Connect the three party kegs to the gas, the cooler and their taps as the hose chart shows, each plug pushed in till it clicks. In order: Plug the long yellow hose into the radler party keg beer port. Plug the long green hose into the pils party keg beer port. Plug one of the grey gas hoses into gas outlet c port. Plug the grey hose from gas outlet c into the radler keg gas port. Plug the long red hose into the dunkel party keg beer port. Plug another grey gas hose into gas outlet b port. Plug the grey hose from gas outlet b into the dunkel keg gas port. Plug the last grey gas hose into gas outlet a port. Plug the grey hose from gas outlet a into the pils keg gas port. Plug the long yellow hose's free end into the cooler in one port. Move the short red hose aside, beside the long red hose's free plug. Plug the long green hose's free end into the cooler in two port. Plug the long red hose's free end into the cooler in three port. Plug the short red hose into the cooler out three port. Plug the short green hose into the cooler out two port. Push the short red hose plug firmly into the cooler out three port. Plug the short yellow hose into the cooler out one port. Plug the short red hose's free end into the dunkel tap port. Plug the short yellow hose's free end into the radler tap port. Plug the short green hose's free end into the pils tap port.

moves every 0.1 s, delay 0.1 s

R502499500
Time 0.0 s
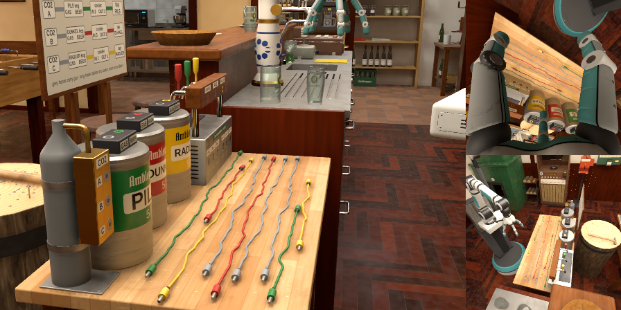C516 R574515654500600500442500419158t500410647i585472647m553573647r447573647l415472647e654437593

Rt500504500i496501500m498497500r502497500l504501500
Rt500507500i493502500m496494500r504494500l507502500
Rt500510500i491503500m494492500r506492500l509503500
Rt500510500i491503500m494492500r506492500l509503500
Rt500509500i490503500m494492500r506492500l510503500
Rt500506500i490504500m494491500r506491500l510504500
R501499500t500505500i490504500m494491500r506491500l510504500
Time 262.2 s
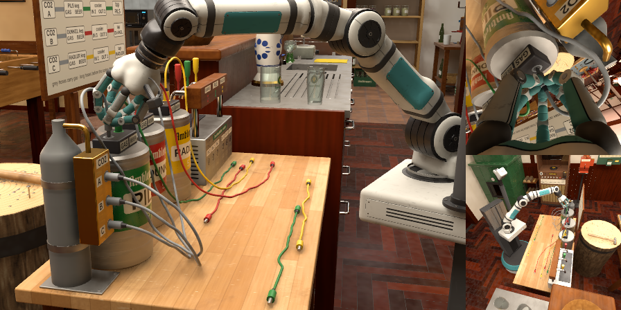C516 R437554526442579519426439528010t500487643i512496643m510509644r491510643l489496643e568512554

Rt500508495m489489491l514505491
hold
hold
R501503500t500514492i479507485m485483484r515483485l521507485
R501507500499500499500t500515491i477508484m484481483r516481483l523508483
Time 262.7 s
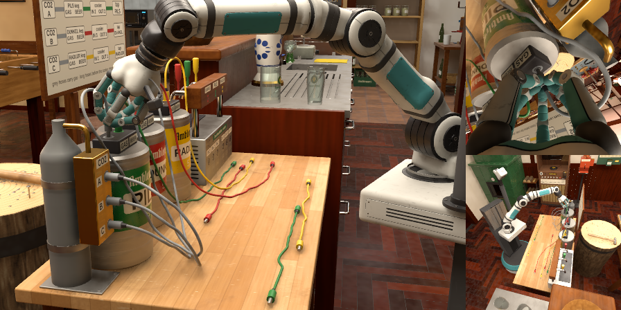C516 R437554526442579519426439528010t500487643i512496643m510509644r491510643l489496643e568512554

R501511501499500498500i477508483m483481482r516481482l523508482
R500514501499500497500r516480482
R500512501l523507482
R500513501
R501514500501500501500
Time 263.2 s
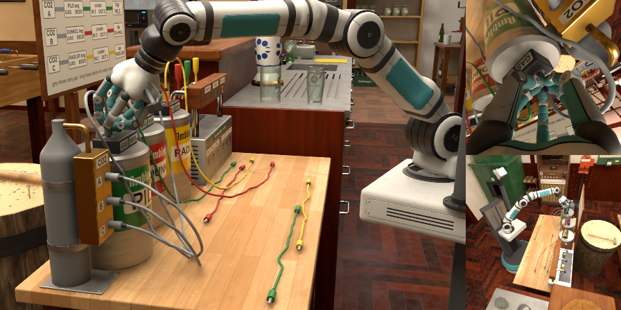C516 R437556526443581518425441529009t500489642i511497643m509510643r491510643l489497643e567513554

R502514500502500502500
R502510500502500503500
R503509500501500503500
R502506500500500500500
R501501501500500497500
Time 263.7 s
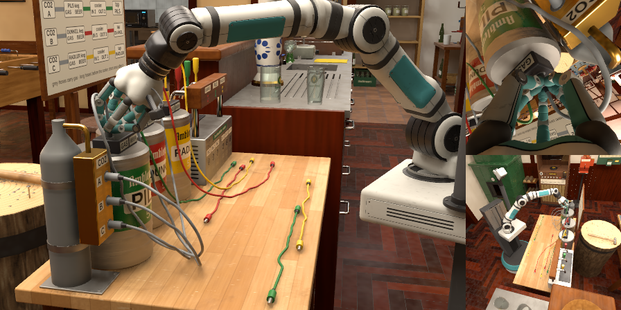C516 R437558526439577519428436527009t500490642i511498643m510510644r491511644l489498643e570510554

R500498501499500496500
R501495501499500497500
R501494501
Rt500514490i477507482m483480481l524508482
R502495500
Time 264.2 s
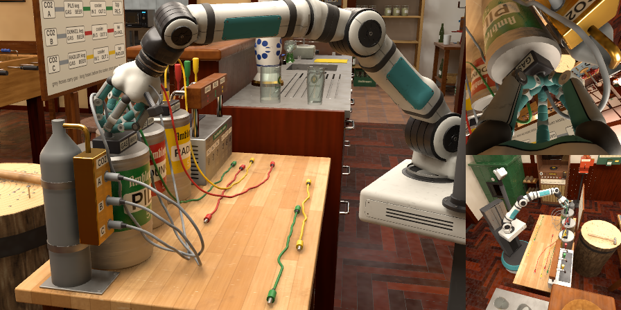C516 R437557526443580519425440528009t500489643i511497643m510509644r491509643l489496643e568512554

hold
Rm483481482l523508482
R502497500t500508494i485505489m488488488r511487488l515505488
R502498500t500495500i501500498m498501498r501501498l499500498
Rt500486504i513496503m505512503r494511503l487496503
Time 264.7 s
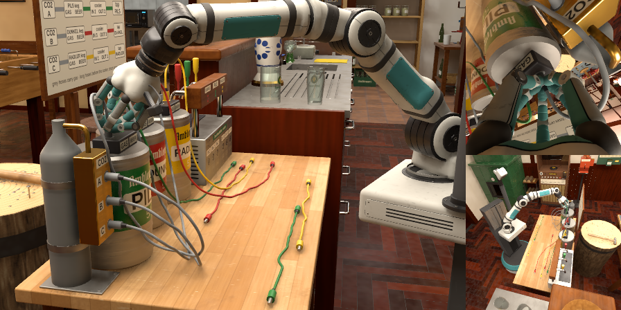C516 R437557526443580519425440528009t500489643i511496643m510509644r491509644l489496643e568512554

Rt500485504i515496503m507514503r493513503l485496503
R502498501t500488504i514496504m507514504r493513504l486496504
Rt500495501i506498502m506511502r496506502l493498502
R501498500t500499500m504508501r499501500l498500500
Rm503506501
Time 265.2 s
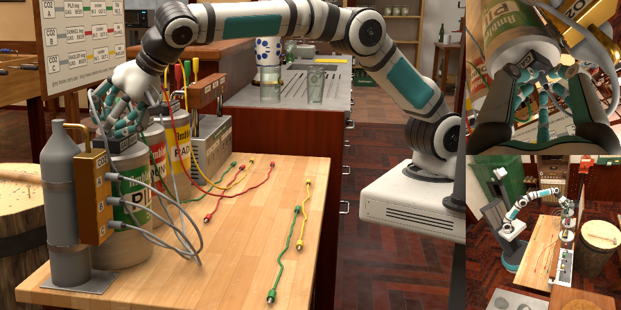C516 R437557527442579519426439528038t500473647i526492647m516522647r484523647l474491647e568512554

Rl501500500
hold
R502497500t500496500i502499499m502505500r499502500l498499500
R505494499t500492501i505499500m504507500r497504500l495498500
R509488498t500492501
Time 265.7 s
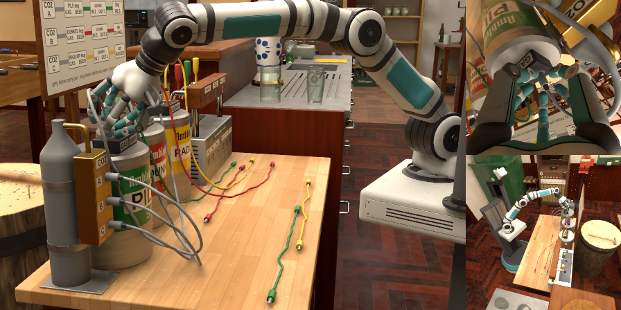C516 R437557526442579519426439528041t500473646i526491647m518525647r484522646l474491647e568512554

R515480496i503499500
R519474495t500500499
R523469493t500502499m502504500
R525467495t500502500m501502500
R526472506501497497500m499497499
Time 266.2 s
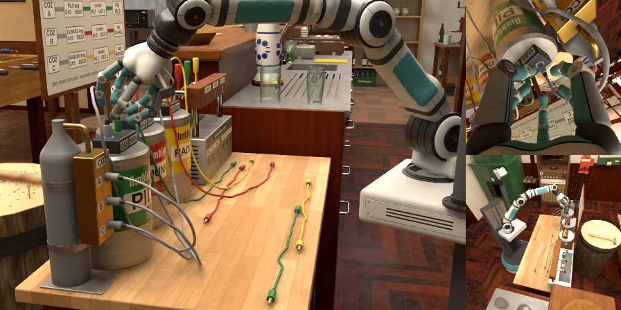C516 R444546524442579519426439528052t500467646i531490646m521531647r481526646l469490647e574506554

R526477520501494495500m498496500
R527481534501491493500m498496500
R528486543502488491500
R526492549502487490500
R523498551502488491500
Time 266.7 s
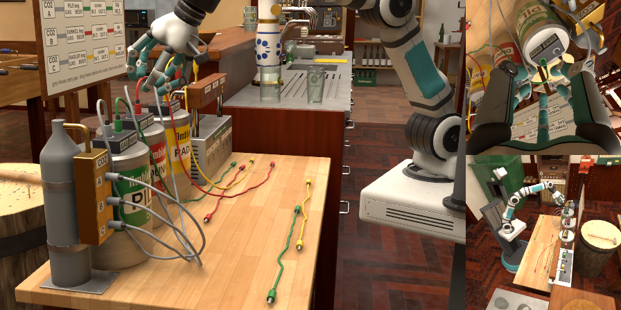C516 R459535536448584513417446516049t500468647i531490646m520527647r481526646l469490647e586496563

R521502552502488491500
R521504551502488491500
R520507551502488492500
R520508551502487492500
R520509551502488493500
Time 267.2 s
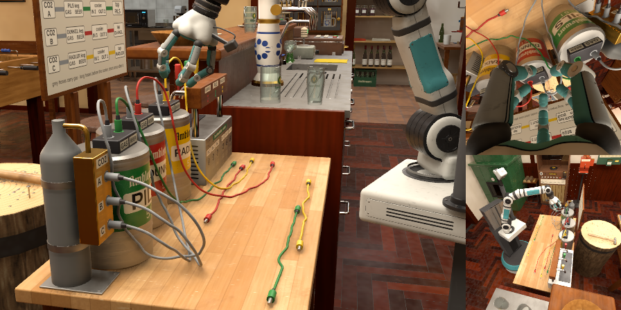C516 R470537563459591505409460494049t500468647i531490646m519527647r481526646l469490647e596491574

R520511551502488493500
R521512551503488493500
R520512551503488493500
R521512550502488494500
R521513549502488494500
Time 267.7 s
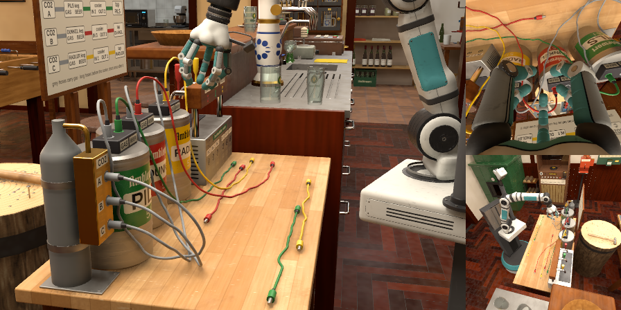C516 R481544591471596500408472471049t500468647i531490646m519527647r481526646l469490647e600489581

R521514549502489494500
R521515549502489495500
R521515549502488495500
R521515549502488495500
R520517548502489495500
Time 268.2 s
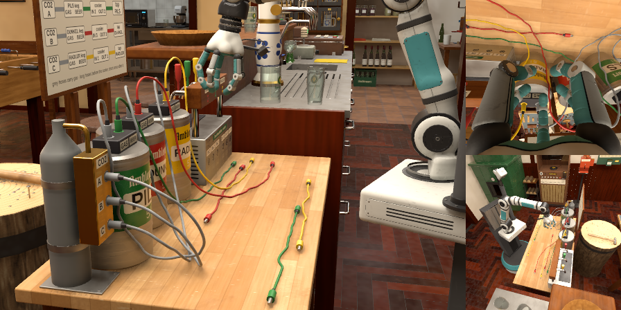C516 R492552618481598497415482450049t500468647i531490646m519527647r481526646l469490647e601490587

R520518548502489495500
R519519548502488495500
R518521548502488496500
R518522547503489497500
R518523546503489497500
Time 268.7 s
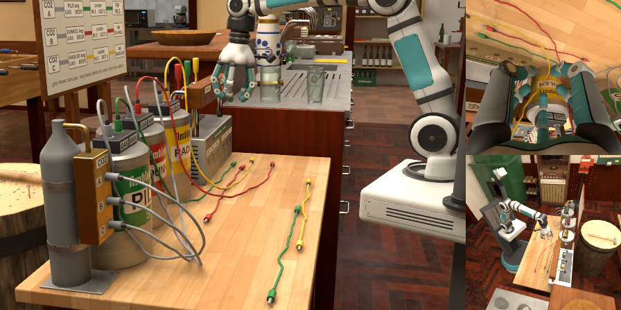C516 R502563644490599497427491432049t500468647i531490646m519527647r481526646l469490647e596492595

R516525546503489497500
R515526546503489497500
R514526546503489497500
R514527545503489497500
R513529544503488498500
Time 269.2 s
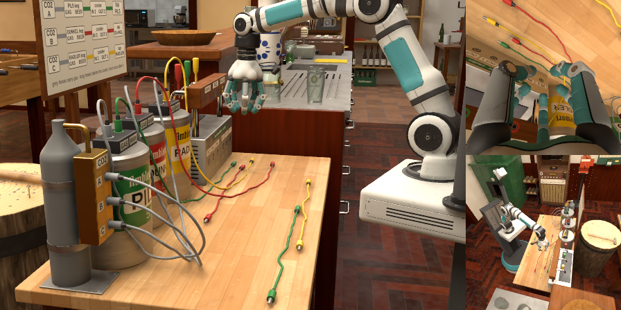C516 R510577669496600500443498418049t500468647i531490646m519527647r481526646l469490647e591498606

R512530544504488498500
R511531544504489498500
R510532542503489498500
R509534542503489498500
R507534540504489498500
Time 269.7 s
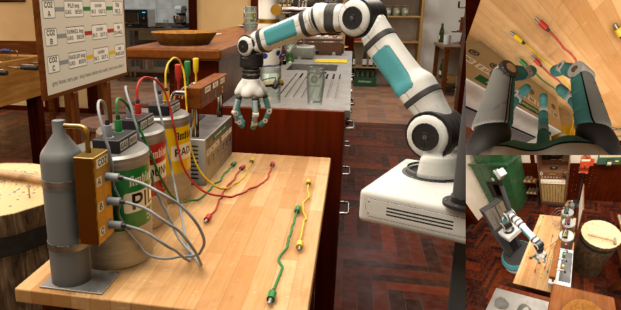C516 R516594693500600504462504408049t500468647i531490646m519527647r481526646l469490647e586507620

R505533536504490499500
R502531531504491499500
R500526524503493499500
R498522517503494500500
R499518510
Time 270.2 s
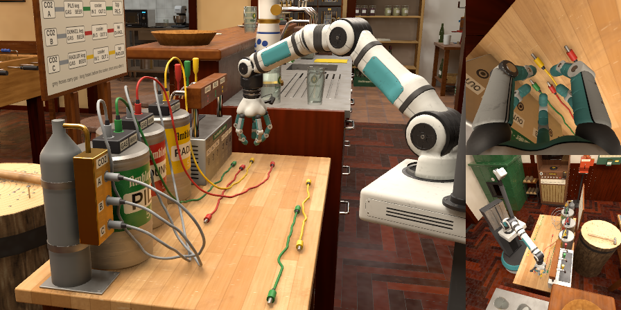C516 R518611712503600509480510403049t500468647i531490646m519527647r481526646l469490647e580520631

R500516504
R501512501
R501507500500500500500
R501503499
R500501499
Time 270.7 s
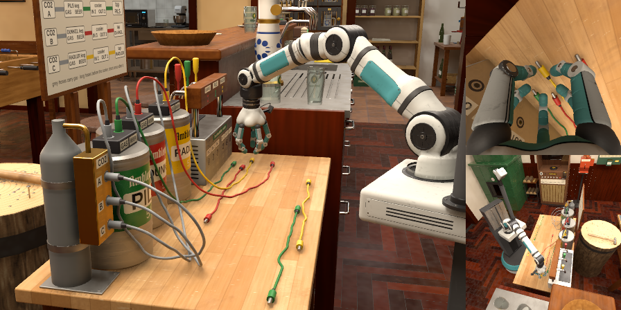C516 R518619715502599511482511402049t500468647i531490646m519527647r481526646l469490647e579524634

R500500500
hold
hold
hold
R501499499
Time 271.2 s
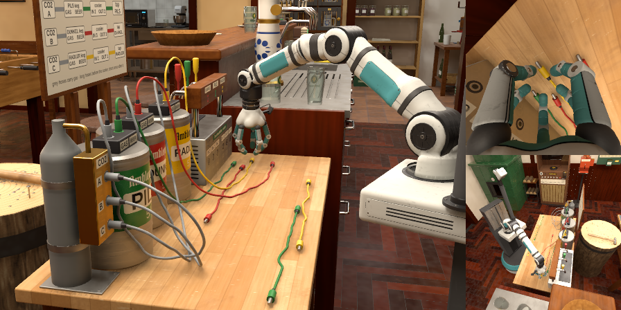C516 R518620715502599511482511402049t500468647i531490646m519527647r481526646l469490647e579524634

R501500499
R502508498
R503517497
R502519497
R501515499
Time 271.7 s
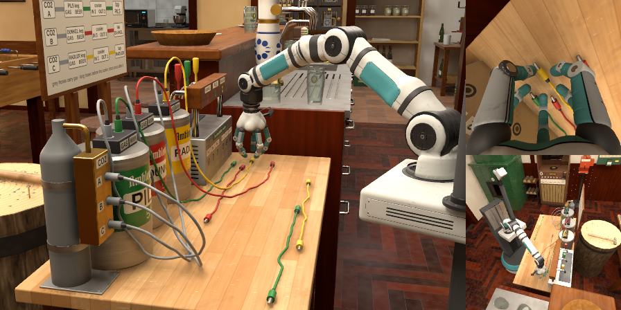C516 R518624714502599511482511402049t500468647i531490646m519527647r481526646l469490647e579525634

R501511499
R501507500
R501504499
R501502499t500502500i499500500m499498500r501499500l502501500
Rt500506500i496501500m497495500r503496500l505502500
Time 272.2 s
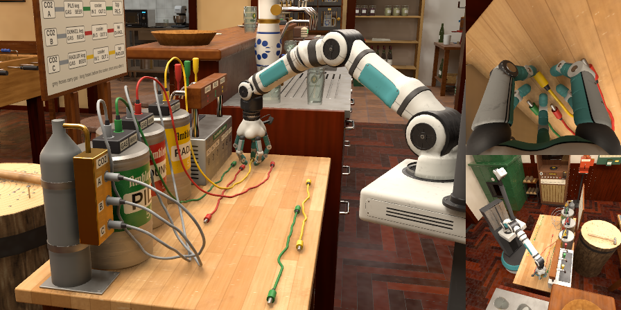C516 R518629714502599511482512402049t500468647i531490646m519527647r481526646l469490647e578527635

Rt500509500i492503500m495493500r505493500l508503500
R501502499500500500500t500506500i490503500m497496500r506492500l505502500
R501503498t500507499i496502500m496495500r503496500l505502500
R501504498500500499500t500507499i496501500m497496500r502497500l505502500
R501504498501500499500t500506498i497501498m496496498r502497498l505502498
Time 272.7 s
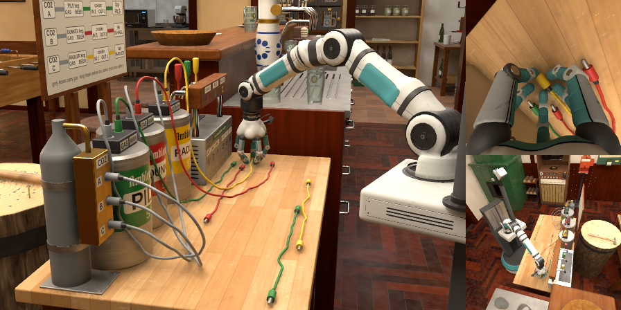C516 R518629714502599513482513402034t500473647i522493647m515520647r486519647l476492647e578526635

R501504497501500500500t500507497i494502497m496495497r504495497l506502497
R501504497501500500500t500507497i494502497m496495496r504495497l505501497
Ri496501499m497496498
hold
Rr502498499
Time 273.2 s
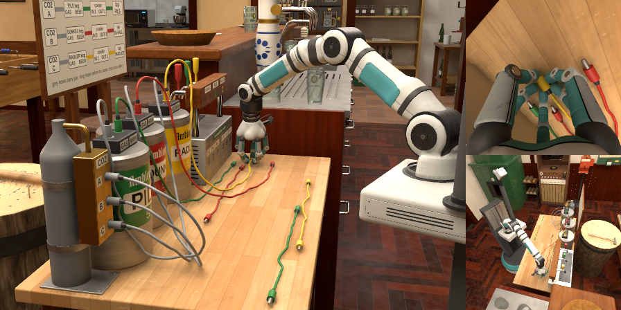C516 R518630714503599516482516403026t500476646i516495644m512516645r489515645l483494644e578525634

hold
hold
R501502497506500498500
R501502496514500497500t500504499i502500501m499498499r501499500l499500501
R500501495517500497500t500503499m499499499r500499500l498500501
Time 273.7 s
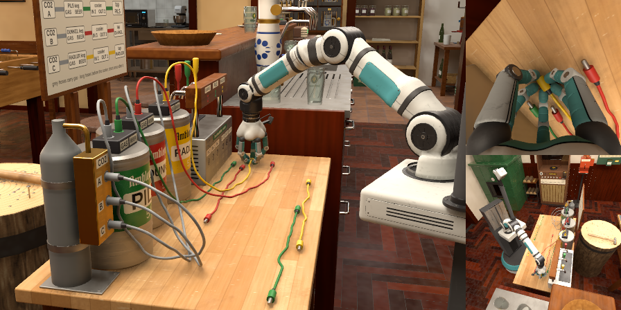C516 R518630714504598520482520404026t500477646i516495644m512516645r489515645l484494644e577524633

R501499496517500497500i503499501m500501500
R501500497517500497500t500502499m500501501r500501500l498499501
R500500497517500497500
R500500496518500497500
R500500496518500497500m501502501
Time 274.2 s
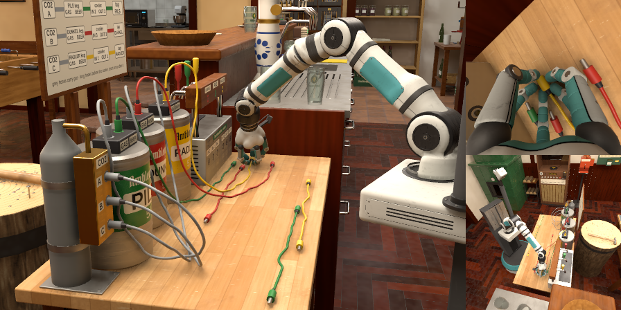C516 R518629713509587549484550415026t500477646i519494645m512516645r488515645l482494645e575519625

R500501496518500497500i501500500
R500501497517500497500l499500500
R500501498511500498500r500501501
hold
Rm500502501
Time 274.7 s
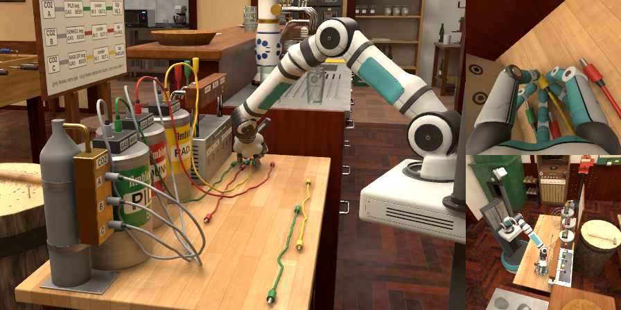C516 R518628712513569571488572432024t500478646i519494645m513515645r489515645l481494645e571519620

hold
hold
Rt500503499i496501499m497499499r502498499l504501499
Rt500508497i489503495m493493495r506493495l511504495
Rt500512494i483505491m489488491r510487491l517506491
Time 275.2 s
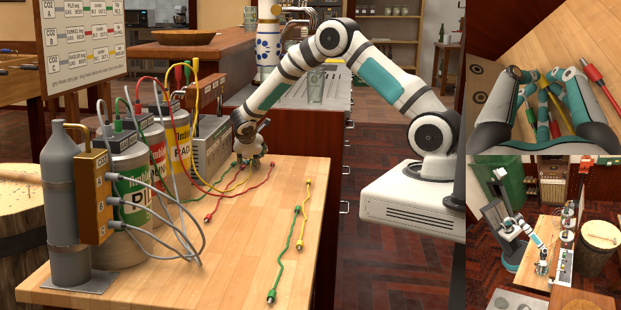C516 R518628711513569571488573432022t500479645i519494645m512514645r489514645l481494645e571519620

Rt500510494i486505491m490489492r509489491l514505491
Rt500508496i488504493r508490493l512504493
hold
hold
Ri488505493r508490493
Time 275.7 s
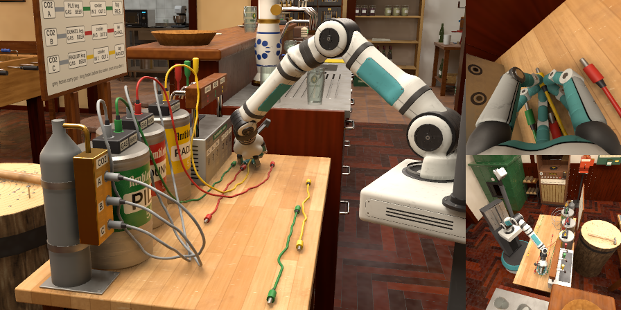C516 R518629712513568572488573433011t500486643i513496643m509510642r492510642l488496643e571519620

R501497500m492491493
R501494500i488505492
R501488500r509490492
R501481500
R501477500l512505492
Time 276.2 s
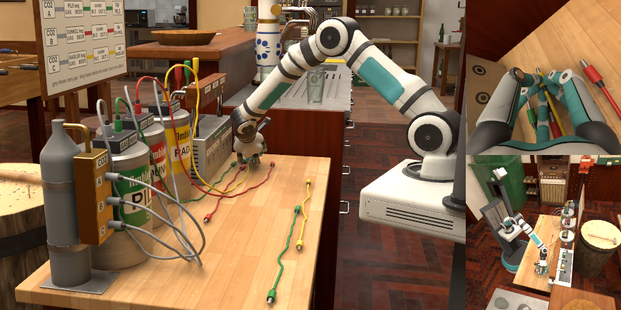C516 R518626712513568572488573433011t500486643i512496643m509510642r491510643l488496643e572518620

R501475500
R501479500t500506497
R501489500
R501497500
hold
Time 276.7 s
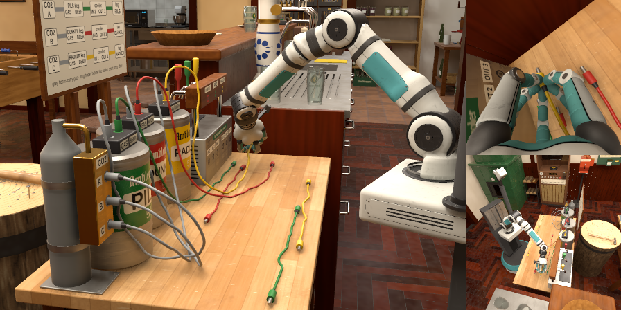C516 R518616712513568572488573433011t500486643i512496643m509510642r492510643l488496643e575513617

hold
hold
R503494497498494500500
R504488493496488500500
R506484490495484501500i488506492
